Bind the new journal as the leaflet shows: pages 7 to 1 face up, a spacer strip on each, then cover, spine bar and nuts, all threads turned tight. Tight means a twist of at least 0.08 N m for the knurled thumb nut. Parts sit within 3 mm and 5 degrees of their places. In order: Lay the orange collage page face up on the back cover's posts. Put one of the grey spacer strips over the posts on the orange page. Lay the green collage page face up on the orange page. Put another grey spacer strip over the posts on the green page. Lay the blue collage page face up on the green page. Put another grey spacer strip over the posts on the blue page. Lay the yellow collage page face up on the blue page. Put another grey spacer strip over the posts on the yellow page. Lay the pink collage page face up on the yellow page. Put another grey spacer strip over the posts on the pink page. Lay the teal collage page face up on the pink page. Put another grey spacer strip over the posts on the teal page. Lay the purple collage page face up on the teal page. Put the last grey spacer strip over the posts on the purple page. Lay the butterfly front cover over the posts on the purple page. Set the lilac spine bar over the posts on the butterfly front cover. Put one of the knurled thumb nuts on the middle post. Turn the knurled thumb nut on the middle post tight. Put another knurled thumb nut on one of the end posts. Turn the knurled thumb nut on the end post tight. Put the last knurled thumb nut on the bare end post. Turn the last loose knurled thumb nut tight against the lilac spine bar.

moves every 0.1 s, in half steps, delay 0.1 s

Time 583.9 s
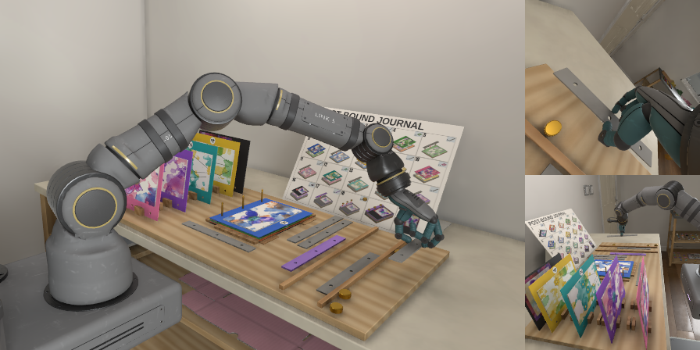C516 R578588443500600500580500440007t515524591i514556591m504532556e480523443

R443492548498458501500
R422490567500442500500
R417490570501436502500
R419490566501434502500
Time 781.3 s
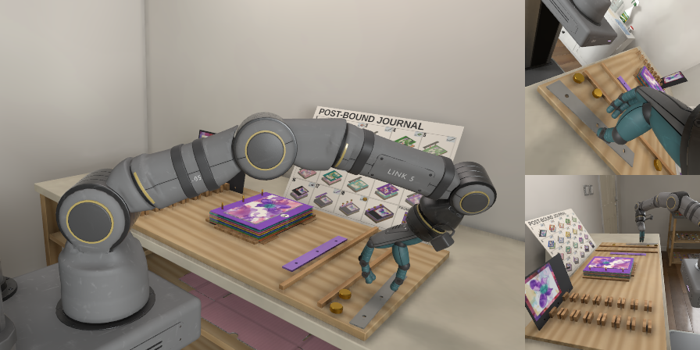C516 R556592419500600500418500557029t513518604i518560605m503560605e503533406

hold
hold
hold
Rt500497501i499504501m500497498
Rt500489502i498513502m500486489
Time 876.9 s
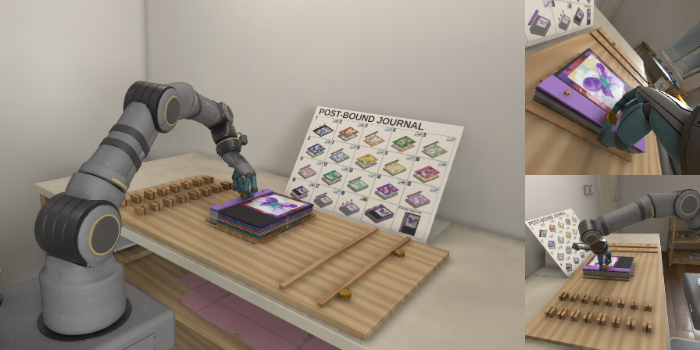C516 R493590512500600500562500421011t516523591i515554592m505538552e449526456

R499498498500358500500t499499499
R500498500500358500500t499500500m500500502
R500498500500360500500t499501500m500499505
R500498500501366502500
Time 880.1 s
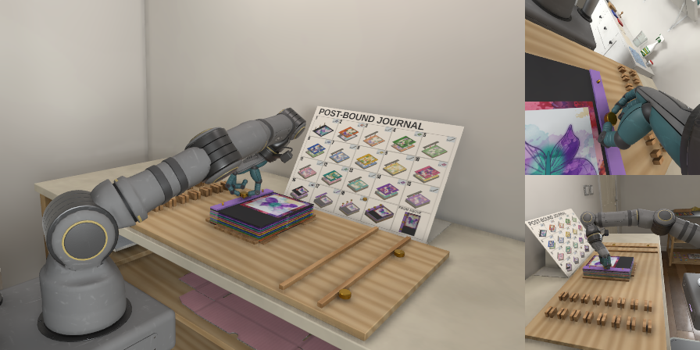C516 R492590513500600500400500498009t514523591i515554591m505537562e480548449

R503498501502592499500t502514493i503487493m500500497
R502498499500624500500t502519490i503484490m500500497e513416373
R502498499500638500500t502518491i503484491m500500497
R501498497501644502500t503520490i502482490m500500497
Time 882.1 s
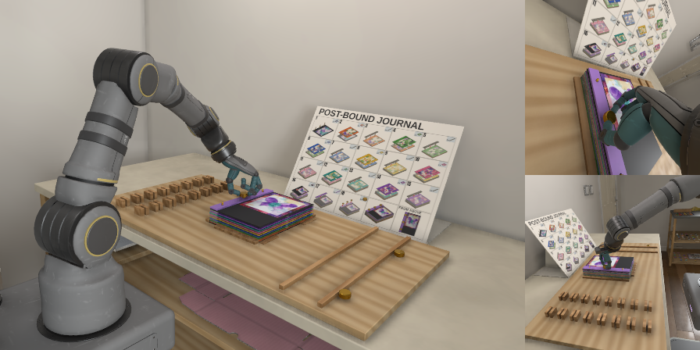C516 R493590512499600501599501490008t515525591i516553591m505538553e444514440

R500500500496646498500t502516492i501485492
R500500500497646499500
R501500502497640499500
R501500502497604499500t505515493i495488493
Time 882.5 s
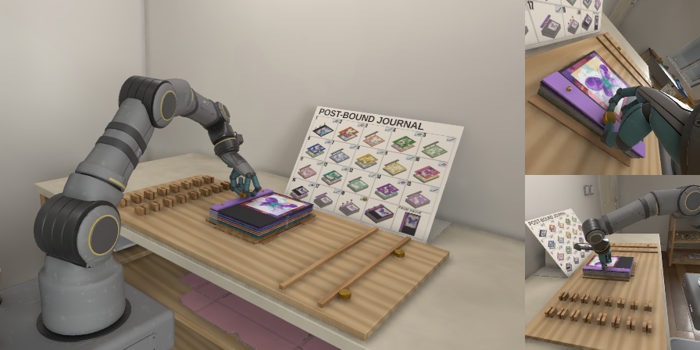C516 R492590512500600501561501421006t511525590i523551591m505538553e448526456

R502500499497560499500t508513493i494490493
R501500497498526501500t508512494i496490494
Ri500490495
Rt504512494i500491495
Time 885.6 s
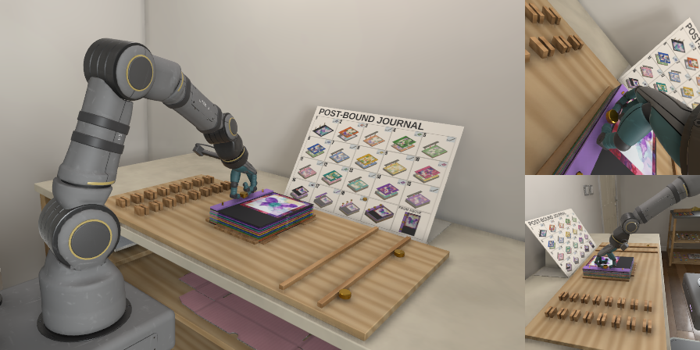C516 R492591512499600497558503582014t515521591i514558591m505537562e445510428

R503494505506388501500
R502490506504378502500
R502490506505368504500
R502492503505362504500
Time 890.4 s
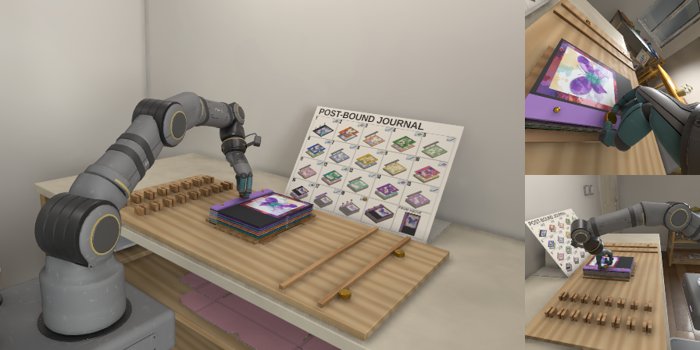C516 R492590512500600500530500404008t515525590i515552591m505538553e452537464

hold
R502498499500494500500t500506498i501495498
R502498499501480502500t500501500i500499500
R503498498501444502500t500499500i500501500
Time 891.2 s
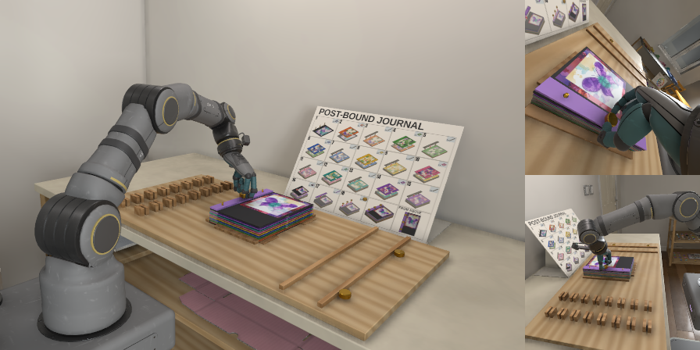C516 R493591512500600500565500424011t515522591i515554592m505538553e448527458

R499498498500356500500
R500498500500356500500t500500499i500502500m500499502
R500498500502358499500t500502500m500499504
R500498500502364499500m500500505
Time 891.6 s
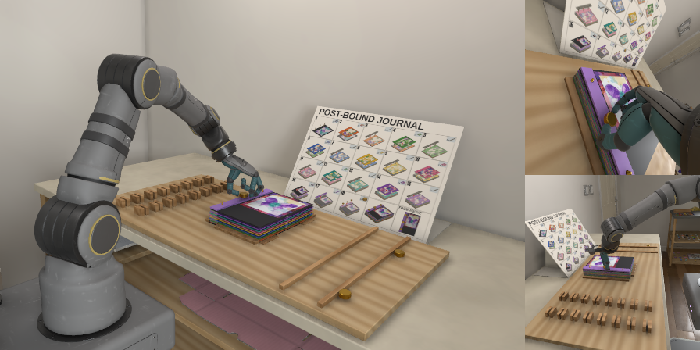C516 R493591512499600499600501493015t515519591i515557591m505537553e443515442

R500498500503372501500m500500505
R503498501503382501500m500500505
R506496501502390499500t499500500m500500504
R507496503503398498500
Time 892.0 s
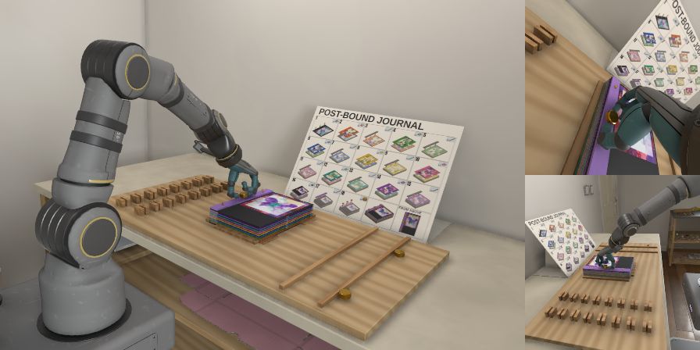C516 R492591512499600498584502555013t515521591i515558591m505537559e442510431

R507496503504400500500e564510466
R505496504503396501500
R505494504504390502500
R503490505505378504500
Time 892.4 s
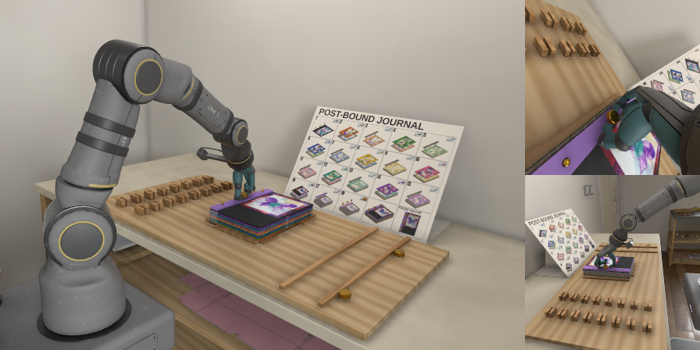C516 R492591512500600497534503594013t514521591i515558591m505537562e450511426

R503490505505368504500
R502492503505362504500m500500501
R502494503503358505500
R503498501503358505500
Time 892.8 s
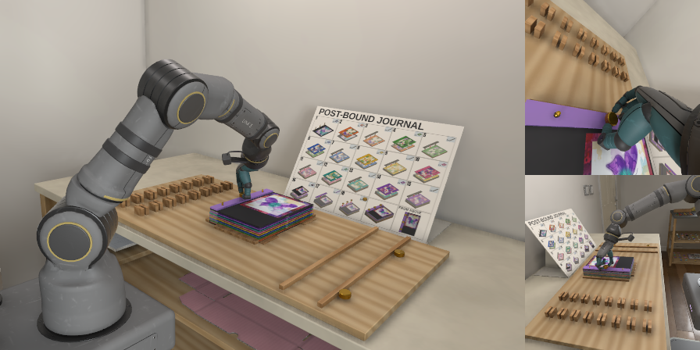C516 R492590513502600498465502594013t514521591i515558591m505537562e469520424

R502500499500356504500
R502502496499358503500
R500502496498360501500
R500504496497394502500
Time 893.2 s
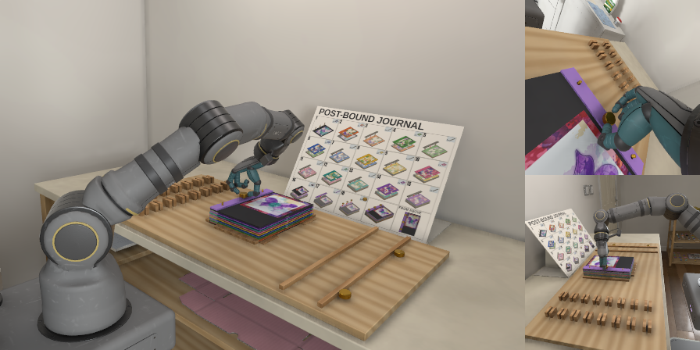C516 R492590513501600501409501541014t514521591i515558591m505537563e480537436

R498502497497436502500
hold
R500500496
hold
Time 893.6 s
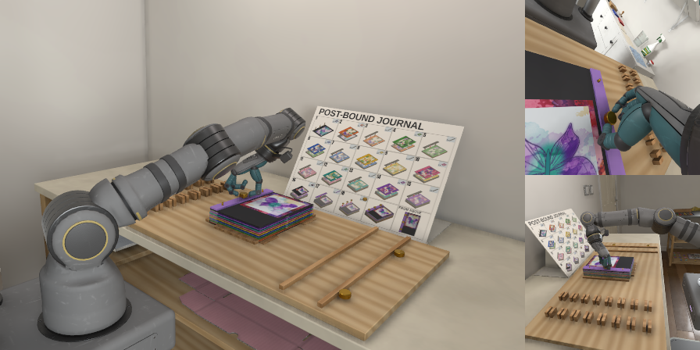C516 R492590513500600500400500496014t514521591i515558591m505537563e478547450

hold
R502500499498502501500t501505500i500496501
R500498500498504501500
R500500500500508500500i500495500
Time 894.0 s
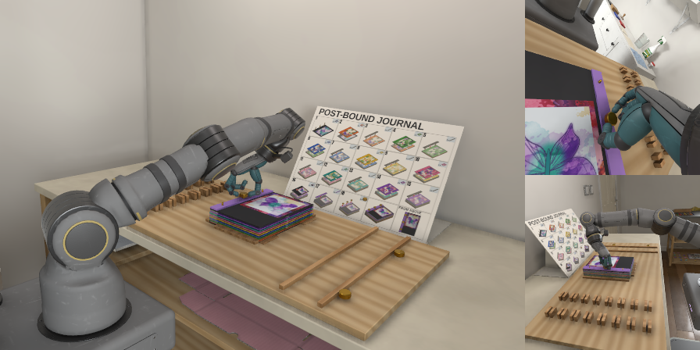C516 R492590512500600500400500494012t514522591i515557591m505537563e478548450

R500498500500518500500t500501499i500497499
R500498500500554500500t501508496i502492495m500500498
R503498501500592500500t501515492i503486491m500500497
R502498499500622500500i503487492e508410379
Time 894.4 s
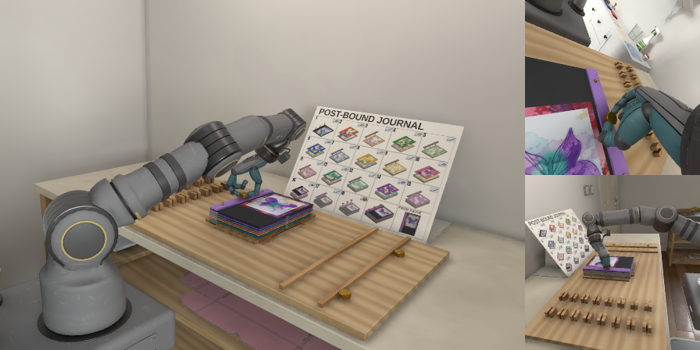C516 R492590513500600499401500511008t515525590i515553591m505537562e479545447

R503498498500638500500t501515493m500500497
R503498498500644500500t502516491i502485491
R501498497501646502500t503517491i500484491m500500497
R502500496501646502500t503518490i500483490
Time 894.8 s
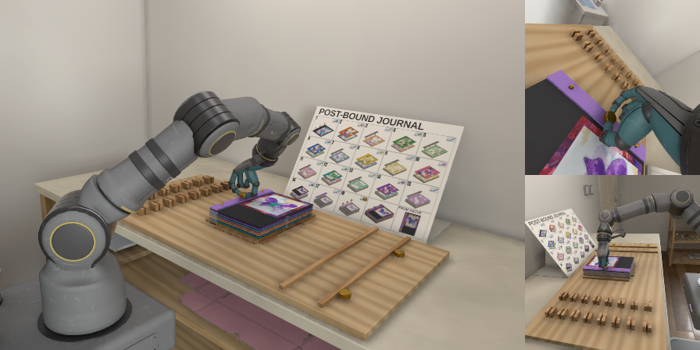C516 R493590513500600499434501575007t514525590i517553591m505537558e478531429

R502500496502642499500i502483491m500500497
R502500496502632499500t502517491i502484491
R502500496502622499500t502516492i503485492m500500498
R502500496502612499500t502515493i503486493m500500498
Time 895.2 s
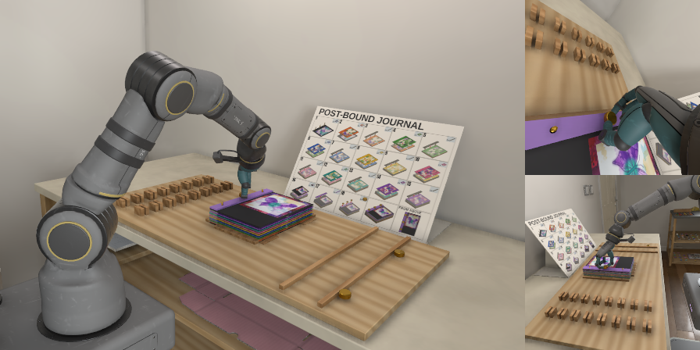C516 R493590513500600499496501600007t515525590i515553591m505537555e462515423

R501500497500606500500t502514493
R501500497502602499500t501514493m500501498
R497500499502602499500
R497500499502608499500
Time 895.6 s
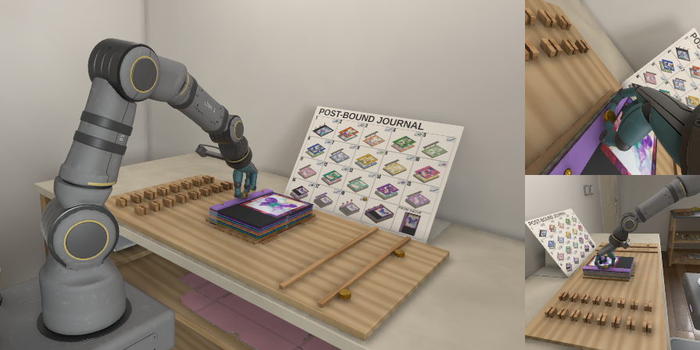C516 R493591512499600498560502580007t513525590i522553592m506538553e446510428

R498498501501618497500
R500498500500628496500
R500498500498638494500t506513494
R500500500498642494500
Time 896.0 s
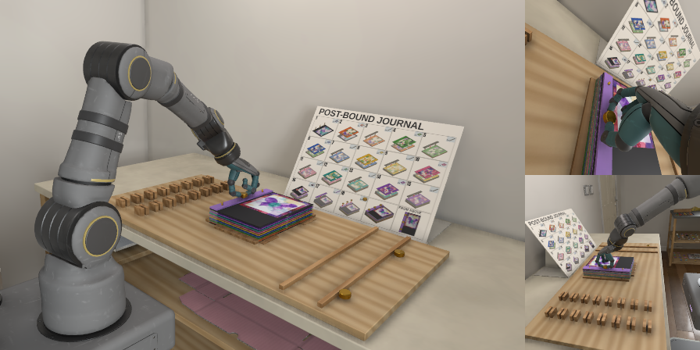C516 R493590512498600499596503528007t512526590i522552592m506538552e442511434

R501500502500644496500t506513494i495488493
R501500502498646497500t505512494
R500500500498646497500t505511495i497490494e534588602
R499500498497646499500i501492496
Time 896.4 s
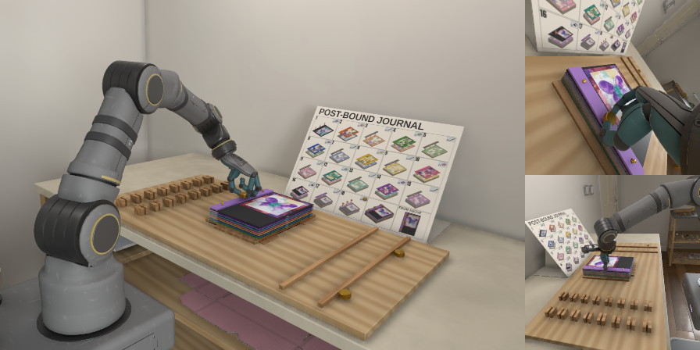C516 R493590512499600500587501451008t517524591i515552592m506538552e444519449

R499500498497640499500t501510496
R500500500497604499500i501493497
R501502497497560499500
Rt500509496
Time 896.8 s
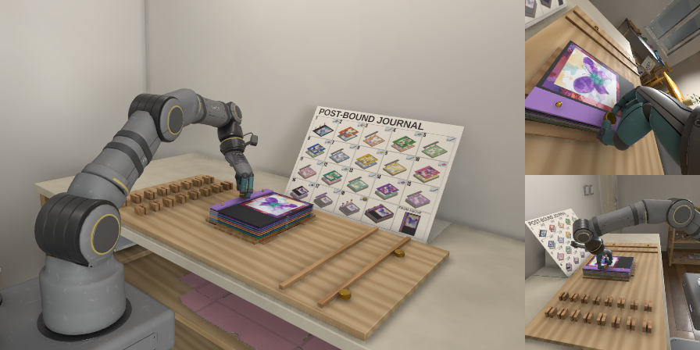C516 R492590512500600500535500406008t518524590i515552592m506538552e450534463

R501502497
hold
hold
hold
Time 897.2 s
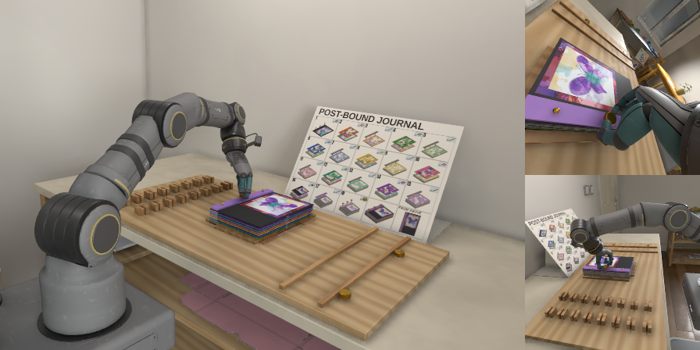C516 R492590512500600500529500404008t518524590i515552592m506538552e452537465

R502498499500500500500
hold
Rt499510497i501492496
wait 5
R501500497500494500500t499507497i501494497
R501502497500480500500t500503499i501498499
R502502496500444500500t500499500i500501500
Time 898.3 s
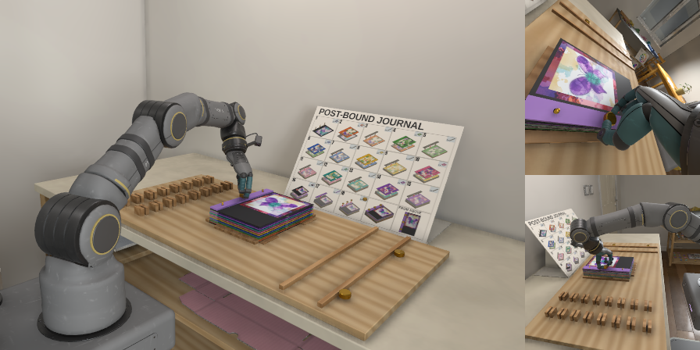C516 R492590512500600500530500405008t517525590i515553592m506538552e451537465

R502502496500406500500t500499500
R502500496500378500500t499498500i499502500
R501498497500364500500t499497500i499503500
R501498497500358500500t499497500i500503500
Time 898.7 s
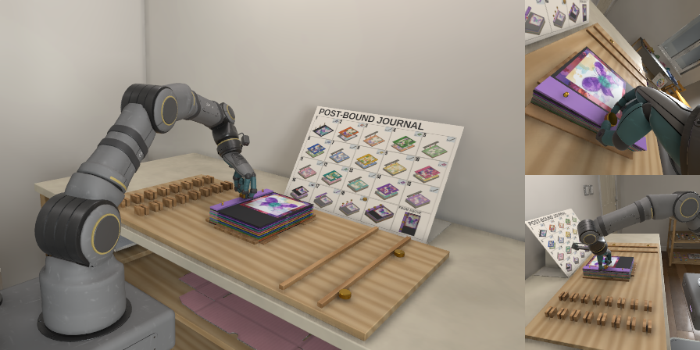C516 R493591512500600500565500424010t518523590i515554592m506538552e447527458

R501498497500356500500t499497500i500502500
R499498498500354500500
R500498500500356500500t499500500i500502500m500499503
R498498501500362500500t499502500i500501499m500498506
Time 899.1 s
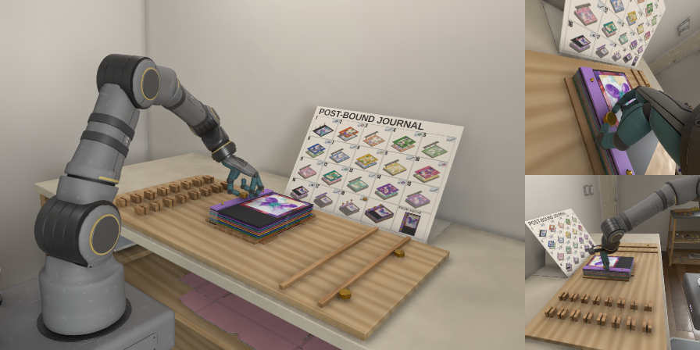C516 R493591512499600499600501492015t517519590i514557592m506538552e443515442

R500498500503370501500t499502500m500499507
R500498500503382501500t499501500m500500506
R503496501504390500500t499500500m500500504
R506496501503396498500t499500500
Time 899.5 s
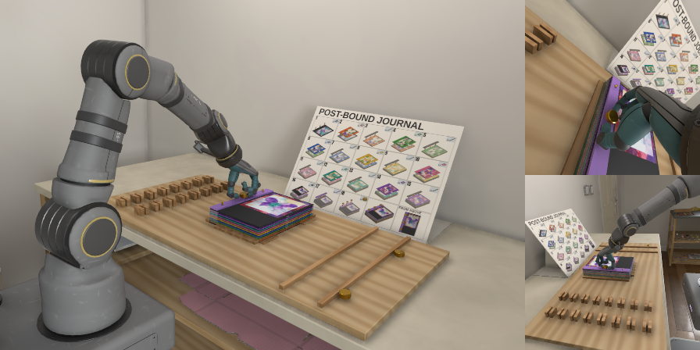C516 R492591512498600498579503561014t515521590i514558591m506536559e442510431

R507496503503400498500
R505496504504396500500i500499500e582520469
R503494505506388501500
R503492505507378503500
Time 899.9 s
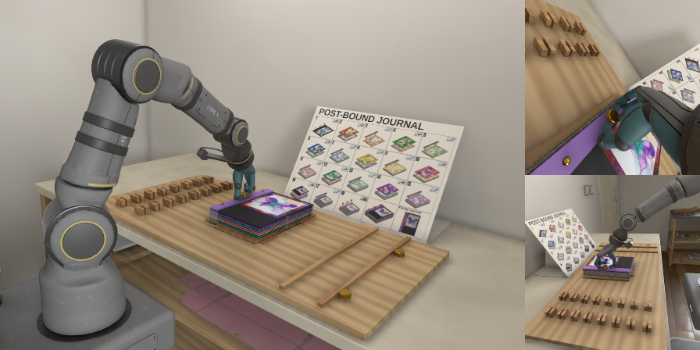C516 R492592512500600497534503594014t515521590i514558591m505536562e450511427

R503492505505368504500
R502492503505362504500
R501496502504358502500m500500501
R502498499502356503500
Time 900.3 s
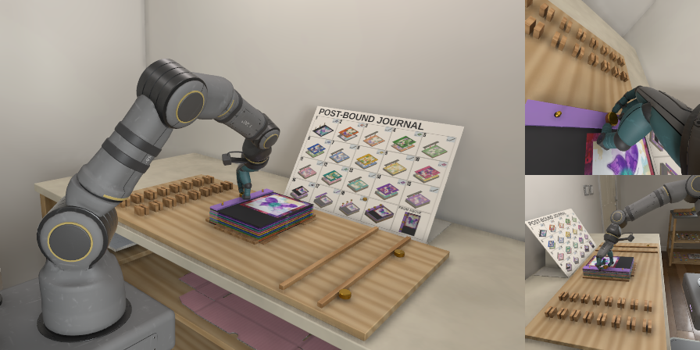C516 R492591513501600498465502594013t515521590i514558591m505536562e468520424

R502500499501356502500
R501502497499358503500
R501504497498362501500
R500504496497394502500
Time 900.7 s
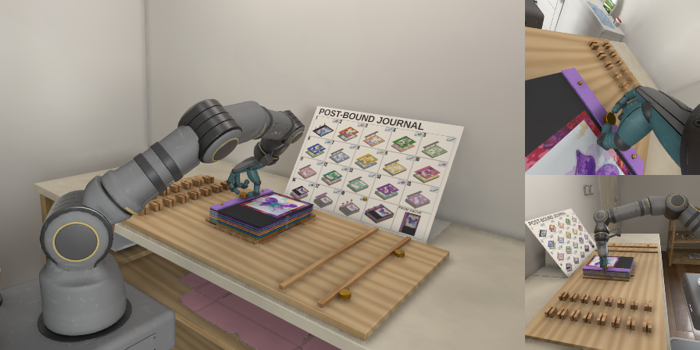C516 R492590513501600501409500541013t515521590i514557591m505536562e480536437

R498502497497436502500
hold
hold
hold
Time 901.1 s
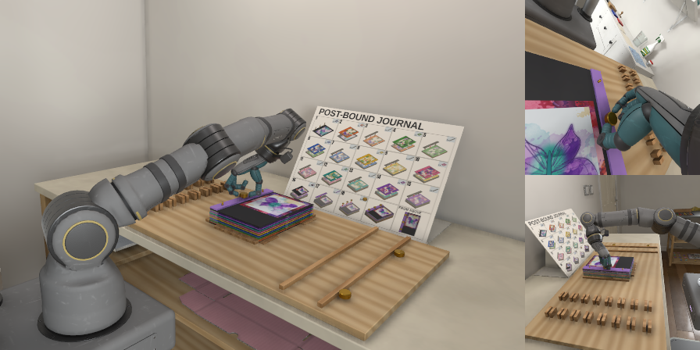C516 R492591513499600500400499496013t515521590i514557591m505536562e478547450

hold
R502500499500502500500t500504500i500496500
R500500500502504499500t500505500i500495500
R500500500502508499500i501495500
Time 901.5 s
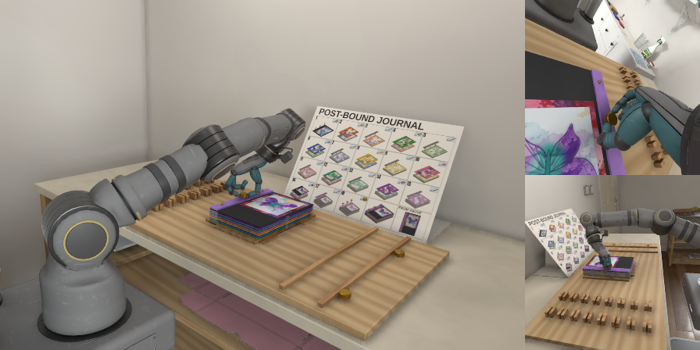C516 R492591513499600500400499495011t515522591i514556591m505536562e478548451

R500498500500518500500t500499500i500499500
R503498501500552500500t500506497i501494497m500500499
R503498501500592500500t501514493i502487492m500500497
R504498500500622500500t502519490i504483489
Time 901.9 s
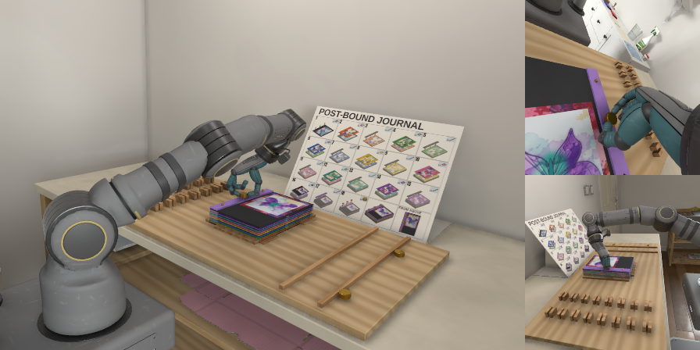C516 R492591513500600500401500511008t514524590i515553591m506536562e479545447

R503498498500638500500i504483490m500500497
R503498498500642500500t502519490i504482490m500500497
R503498498501644502500
R502500496501644502500t502518490i503484490m500500497
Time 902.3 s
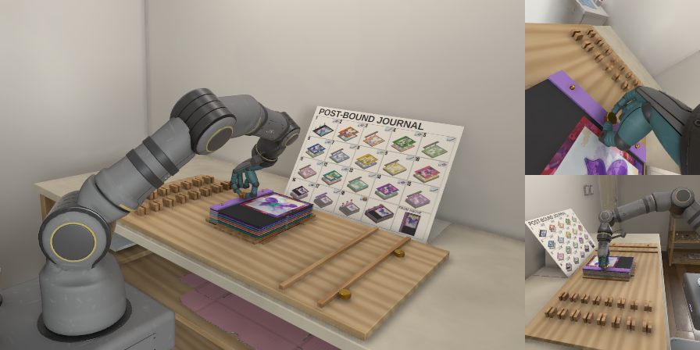C516 R493590513501600499434501575007t514524591i515553591m506536558e477530430

R504500495501642502500t502516491i503485491
R504502495500632500500t502514492i502487492m500500497
R502502496500622500500t504513493i501488493
R504502495501612497500t504512494i501489494m500501498
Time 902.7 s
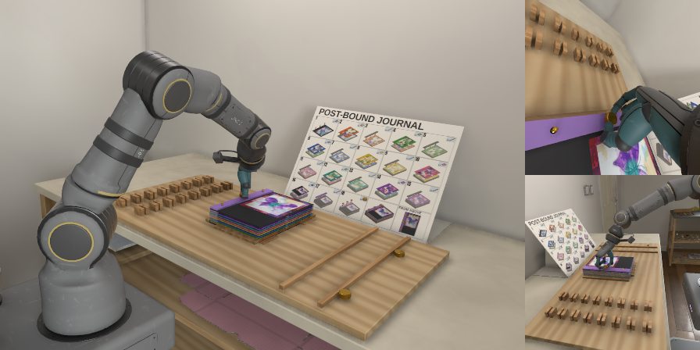C516 R493591513500600499505501600007t513525590i515553591m506536555e461515424

R502500496502604499500
R500498496502600499500t503514494i501486494m500501499
R500498496502600499500t503516493i503485493
R501500497502606499500i503484492
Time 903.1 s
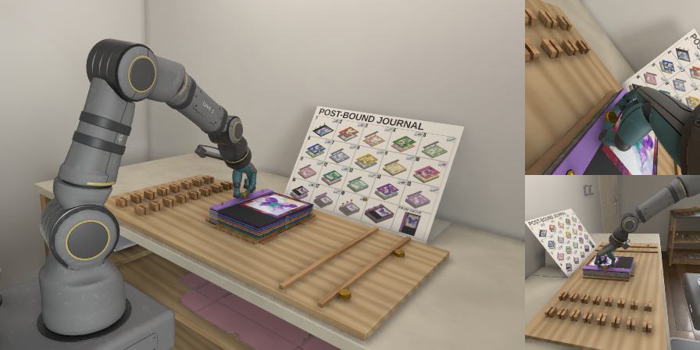C516 R493591512499600499559501580008t515525590i515554591m506537553e446510428

R501500497501614497500t502515492i503484492
R502500499500626496500
R502500499498630494500
R500498500498602494500t503514493i500485492
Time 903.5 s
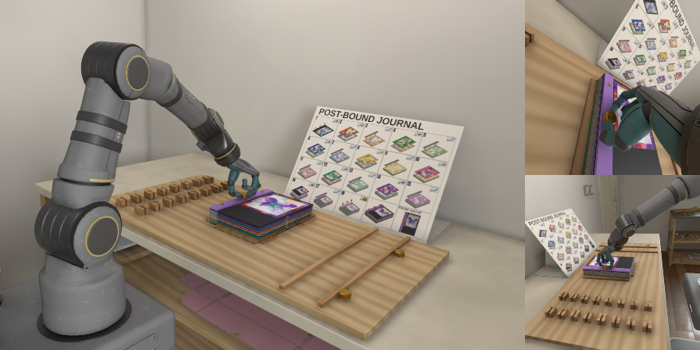C516 R493591512498600500596502529007t514525590i518553591m506538553e441511434

hold
R501498502499526498500t504513494i499487493
hold
Rt504509496i498491495
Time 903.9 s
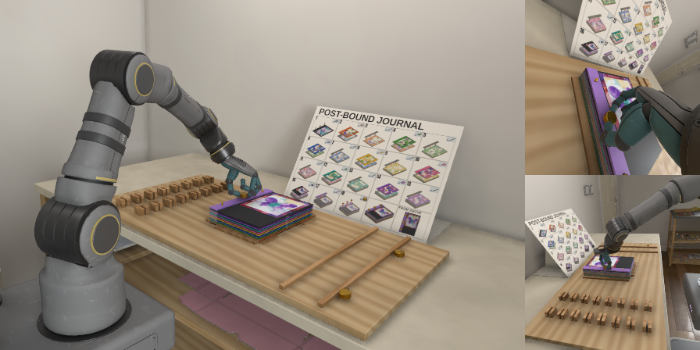C516 R493591512500600500600500495007t514525591i517553592m506538553e441514441

R502500499t503505498i500495498
R502500499500496500500t501503499i501497499
R502500499500490500500t499501500i501500500
R503500501498468501500t499500500i501501500
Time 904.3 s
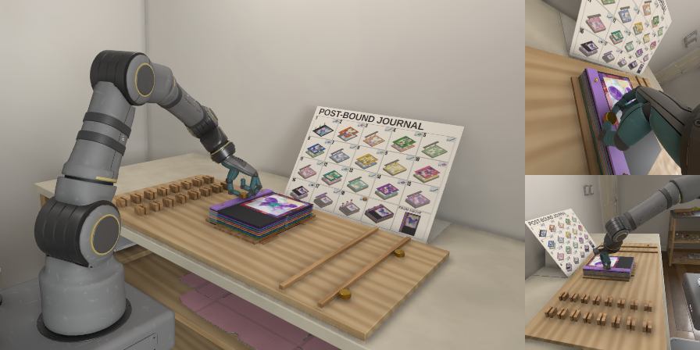C516 R493591512500600500600500495008t515524591i515553592m506538553e441514442

R503500501498430501500t499499500i500502500
R504500500500398500500t499498500i500502500
R503500498500382500500t499497501i500503500
R502498499500382500500t499497500i500502500
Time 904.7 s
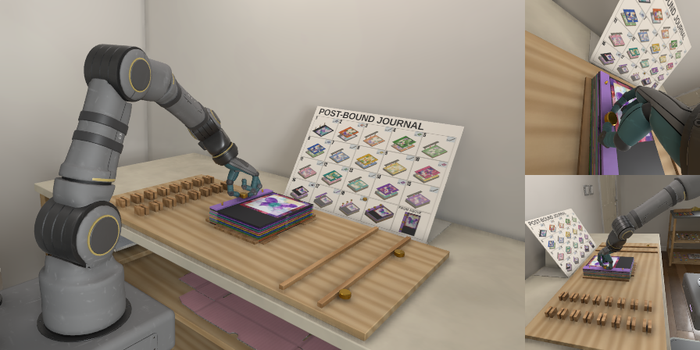C516 R493591512499600499595501533011t515522591i515555592m506538553e441512437

R503498501502390499500i499502500m500500501
R506496501503396498500t500500499m500499505
R506498501503400498500
R507496503504398500500m500500505e572512471
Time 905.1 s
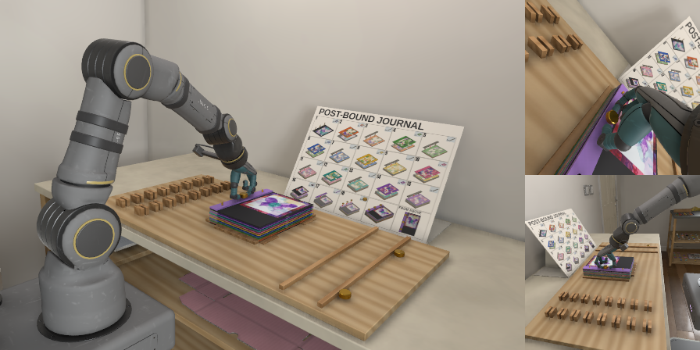C516 R492591512499600498559502581014t514520591i515558592m506537556e443510429

R505496504503392501500m500500504
R503494505504382502500
R500494504504372502500
R502492503505378504500
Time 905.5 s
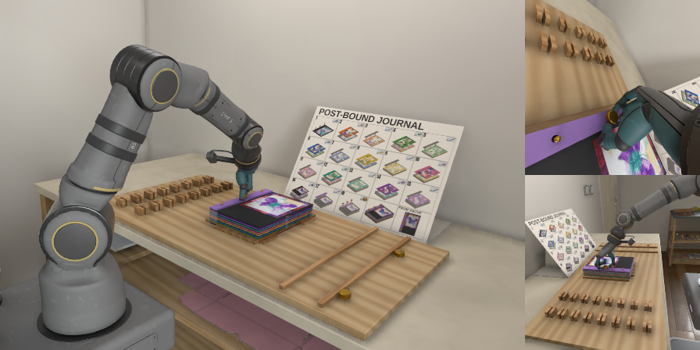C516 R493591512501600497503503600014t514521590i515558592m506537560e455513426

R503494501505412504500m500500501
hold
Rm500500501
hold
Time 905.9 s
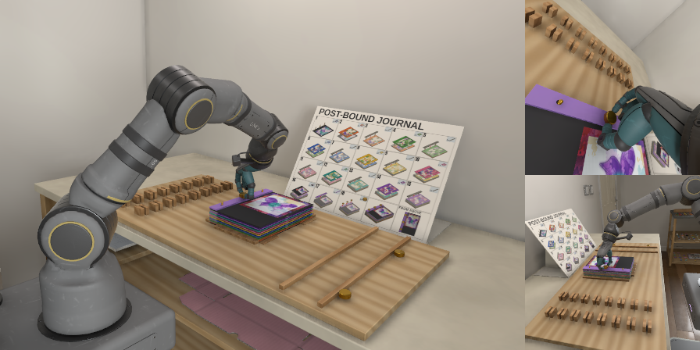C516 R493591513500600500458500591014t514521590i515558592m506537561e469521425

R500500500500498500500
Rt500501500i500498500m500500501
Rt500505500i500495500
Ri500495500
Ri501495500
